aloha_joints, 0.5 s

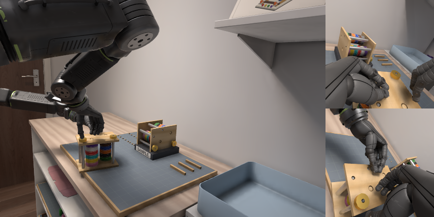R joints 108 14 -122 120 49 -60 104, 433 32 156, 0 -1 -100, 94 33 0, 38, tips 13 14 104, 18 64 106, 3 65 105, -11 65 102, -23 67 92. L joints 44 50 -62 94 124 -35 1, 497 83 139, -33 -82 -46, -93 38 0, 0, tips 14 -36 104, 20 -44 105, 5 -36 101, -9 -35 51, -18 -34 46. Torso joints 729. Base. Camera 52 -617 401, 75 63 -20, 65 -76 6
[0.760, 0.873, -1.081, 1.642, 2.169, -0.605, 0.017, 0.00, 0.014, -0.036, 0.104, 0.020, -0.044, 0.105, 0.005, -0.036, 0.101, -0.009, -0.035, 0.051, -0.018, -0.034, 0.046, 1.879, 0.240, -2.128, 2.094, 0.859, -1.053, 1.822, 0.47, 0.013, 0.014, 0.104, 0.018, 0.064, 0.106, 0.003, 0.065, 0.105, -0.011, 0.065, 0.102, -0.023, 0.067, 0.092, 0.729, 0.000, 0.000, 0.000]

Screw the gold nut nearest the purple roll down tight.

[0.747, 0.864, -1.081, 1.624, 2.170, -0.608, -0.006, 0.00, 0.014, -0.041, 0.102, 0.020, -0.043, 0.105, 0.005, -0.040, 0.104, -0.009, -0.035, 0.051, -0.017, -0.034, 0.046, 1.932, 0.314, -2.210, 2.074, 0.835, -0.667, 1.429, 0.47, 0.013, 0.014, 0.104, 0.017, 0.064, 0.105, 0.003, 0.065, 0.106, -0.011, 0.065, 0.102, -0.023, 0.067, 0.092, 0.727, 0.000, 0.000, 0.000]
